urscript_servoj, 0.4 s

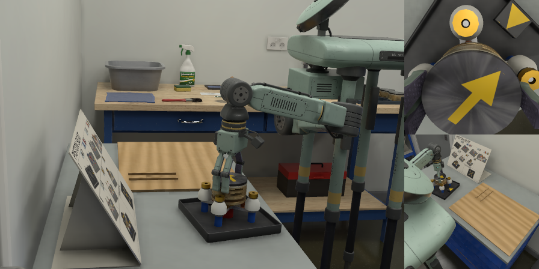R joints -98 102 77 88 -102 -103 46, 558 425 960, 0 0 -100, -64 -77 0, 93. Torso joints 618. Base. Camera 874 1636 1415, -18 -95 -25, -98 18 5
servoj([-1.7033, 1.7865, 1.3516, 1.5424, -1.7863, -1.7899, 0.8049])
rq_move(57)
set_torso([0.618])
set_base([0.000, 0.000, 0.0000])

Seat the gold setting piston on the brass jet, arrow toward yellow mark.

servoj([-1.7054, 1.7841, 1.3545, 1.5492, -1.7853, -1.7854, 0.8020])
rq_move(12)
set_base([0.000, 0.000, -0.0004])
